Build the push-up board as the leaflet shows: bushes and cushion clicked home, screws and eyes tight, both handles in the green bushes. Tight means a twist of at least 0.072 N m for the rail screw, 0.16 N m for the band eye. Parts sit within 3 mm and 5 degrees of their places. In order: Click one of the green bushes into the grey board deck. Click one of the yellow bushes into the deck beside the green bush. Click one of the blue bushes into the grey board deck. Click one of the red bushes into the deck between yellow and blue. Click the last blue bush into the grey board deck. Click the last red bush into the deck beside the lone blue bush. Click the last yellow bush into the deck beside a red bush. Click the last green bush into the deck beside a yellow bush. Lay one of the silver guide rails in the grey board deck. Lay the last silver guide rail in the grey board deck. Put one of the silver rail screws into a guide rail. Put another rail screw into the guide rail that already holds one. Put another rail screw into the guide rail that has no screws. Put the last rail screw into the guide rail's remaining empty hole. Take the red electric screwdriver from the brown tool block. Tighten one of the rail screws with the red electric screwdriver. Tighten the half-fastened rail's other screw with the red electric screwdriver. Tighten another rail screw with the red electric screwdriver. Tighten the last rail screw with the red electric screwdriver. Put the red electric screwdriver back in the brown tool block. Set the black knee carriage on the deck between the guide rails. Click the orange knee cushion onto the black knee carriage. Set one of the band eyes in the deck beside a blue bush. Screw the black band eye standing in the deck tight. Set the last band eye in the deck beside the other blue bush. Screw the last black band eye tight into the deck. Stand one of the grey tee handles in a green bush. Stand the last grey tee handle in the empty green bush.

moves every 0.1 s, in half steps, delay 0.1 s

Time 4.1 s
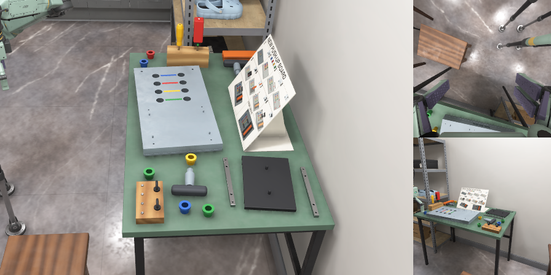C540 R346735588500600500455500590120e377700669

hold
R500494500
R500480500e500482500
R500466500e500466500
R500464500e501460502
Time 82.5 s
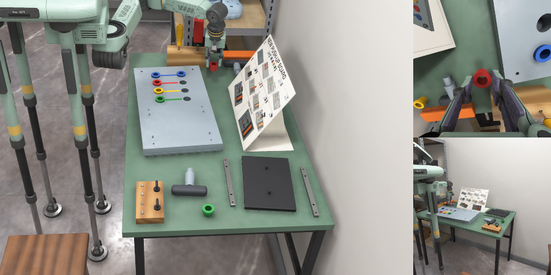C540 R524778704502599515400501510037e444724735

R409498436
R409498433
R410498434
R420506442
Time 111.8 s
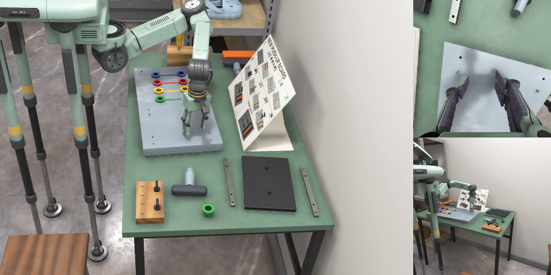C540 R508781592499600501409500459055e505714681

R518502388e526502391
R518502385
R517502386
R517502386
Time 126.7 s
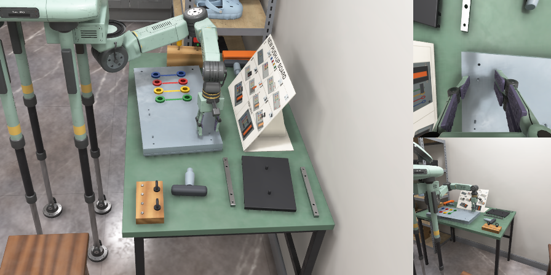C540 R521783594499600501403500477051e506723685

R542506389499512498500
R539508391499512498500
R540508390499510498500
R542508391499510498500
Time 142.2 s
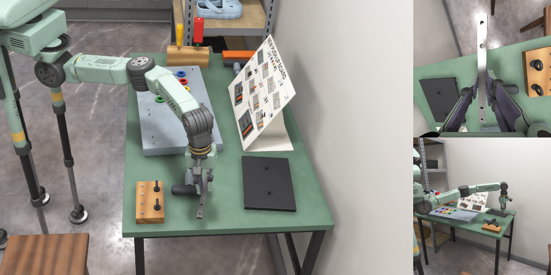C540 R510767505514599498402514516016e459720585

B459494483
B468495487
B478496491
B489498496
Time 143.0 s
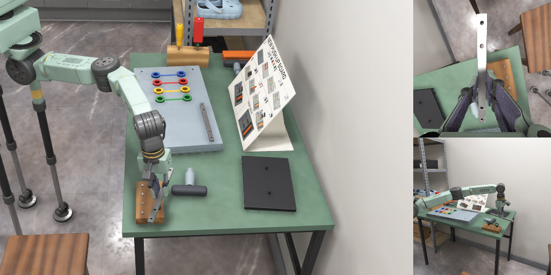C540 R482767500513599497403514521016e435720582

hold
hold
R494504542500496500500
R487508584500492500500
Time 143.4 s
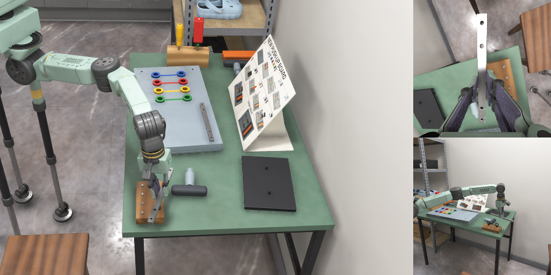C540 R482767500513599497403514521016e435720582

R485510612500488500500
R482512612500488503500
R483514606500490503500
R482512609501488502500
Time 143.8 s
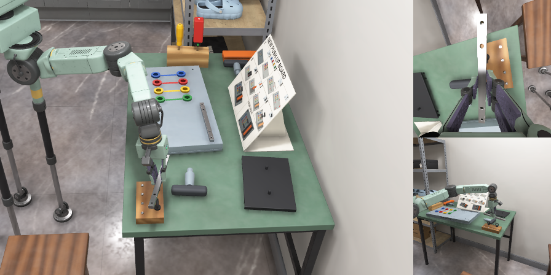C540 R479769519515599498402515515016e442718606

R483510606501488502500
R482512609501488502500
R482512609501490502500
R484512608501488502500
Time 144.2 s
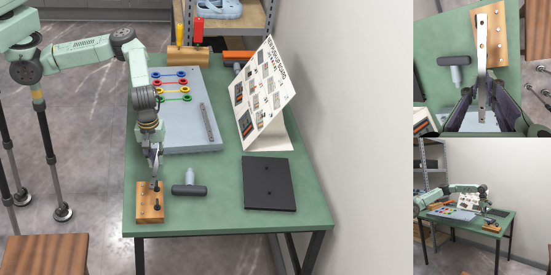C540 R476772541515599499401515507016e443717629

R482512609501488502500
R484512608501488502500
R484512608501490502500
R484512608501488502500
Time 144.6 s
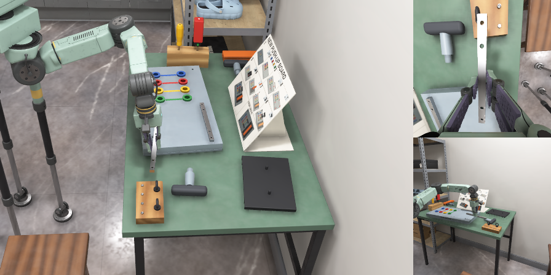C540 R472775563515599500401515499016e439717650

R482512609501488502500
R483512606501488502500
R483512606501488502500e447514586
R483514604501488502500
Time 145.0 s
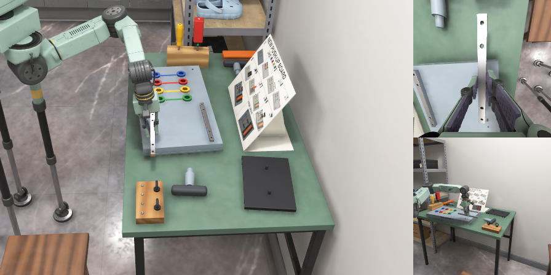C540 R469777585514599501401515491016e430717669

R486520595501490502500
R489526580501492502500
R493522548
R497512518
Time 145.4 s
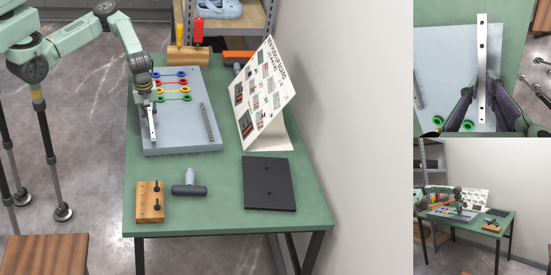C540 R466781604514599503402514484016e419721684

R498502501500500500500
hold
hold
hold
hold
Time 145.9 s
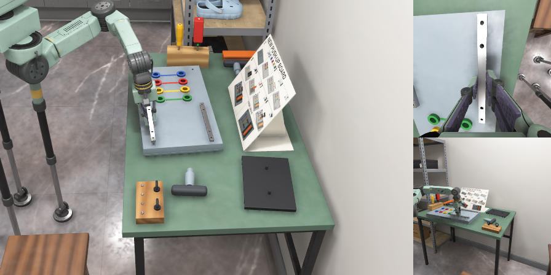C540 R466783606513599503402514484016e417722686

hold
R502500499
hold
R500500497
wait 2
R500502500
R502506499
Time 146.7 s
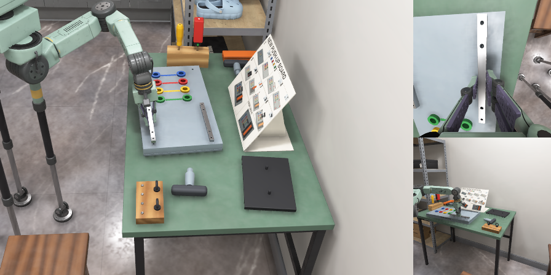C540 R466783606513599503402514484016e418722686

R502510499
R500512500
hold
hold
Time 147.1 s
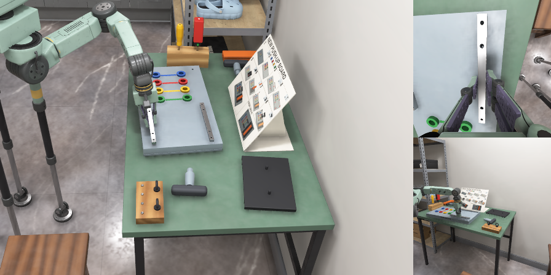C540 R466785606513599503402514484016e418722685

hold
R500506500
R500510500
R500508500
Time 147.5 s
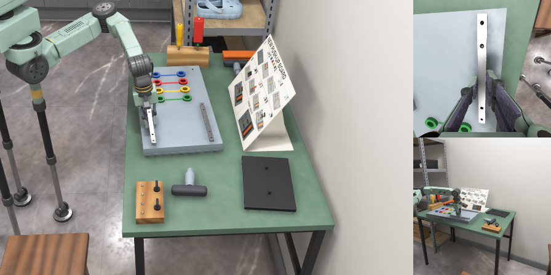C540 R466786606513599503402514484016e418723686

hold
hold
R500500500500500500512
hold
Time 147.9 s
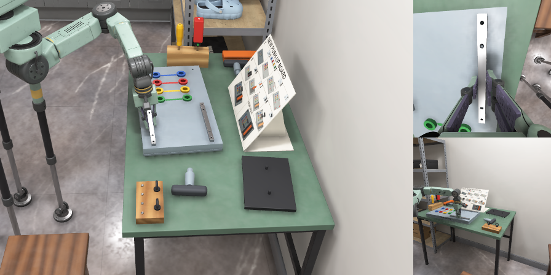C540 R466786606513599503402514484016e418723686

R500498500
R500496500
R500486500
R500476494
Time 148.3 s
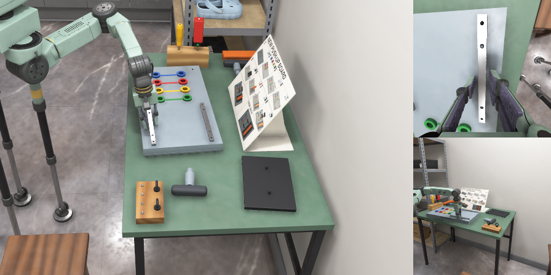C540 R466786606513599503402514484028e418723686

R501468470
R501470439500500503500
R502482412500500506500
R500496395500500506500
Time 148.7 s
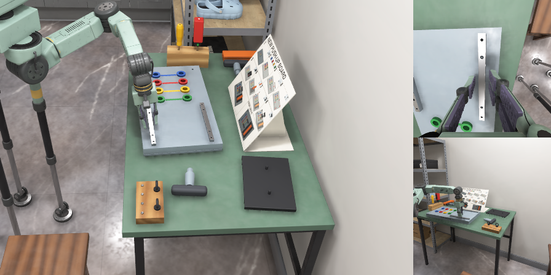C540 R466780595512599502402512484028e424719677

R499506391498500504500
R499506393498500504500
R500506395498500504500
R501504392498500504500
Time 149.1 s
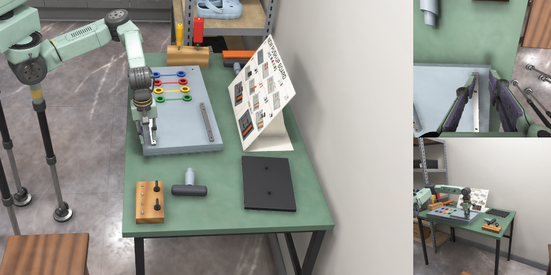C540 R466781576508600502402509483028e434719663

R501506389498500504500
R501506392498500504500
R499506391498500504500
R501506392498500504500
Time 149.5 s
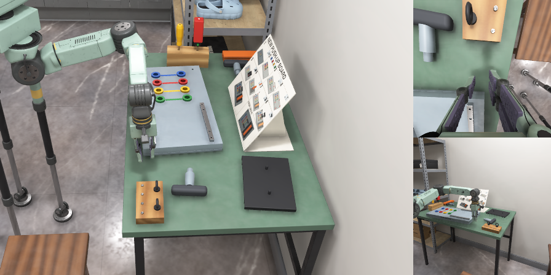C540 R466782553505600502402505483028e442720643

R501506392498502504500
R500508395498502504500
R501516405498500504500
R501522418497500503500
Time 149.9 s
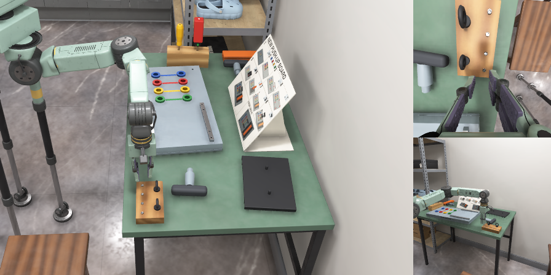C540 R466783531501600502401501484028e445722621

R501518452
R501510483
hold
hold
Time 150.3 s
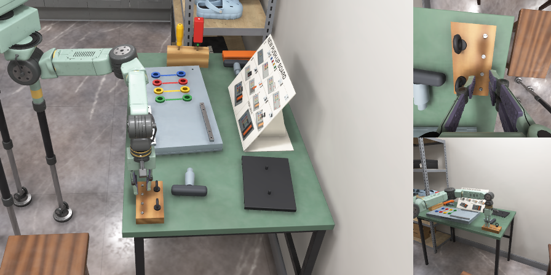C540 R466786523500600501401500484028e445725610

hold
hold
R498510501500500500491
R498520501
R498524501
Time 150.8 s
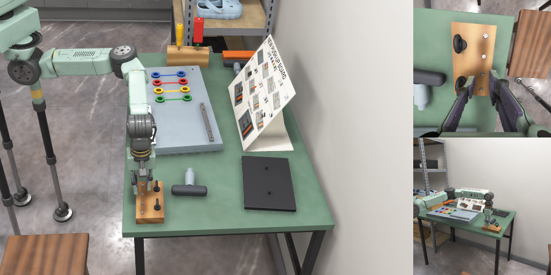C540 R466787523500600500401500484028e445726610

R500518500
R500512500
hold
R500502500
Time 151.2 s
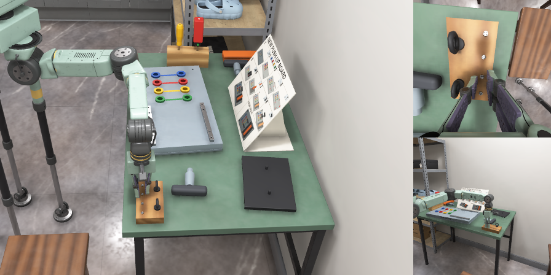C540 R466791523500600500401500484019e445727611

R500502500500498500500
hold
R500502500500500500500
R500502500500500500491
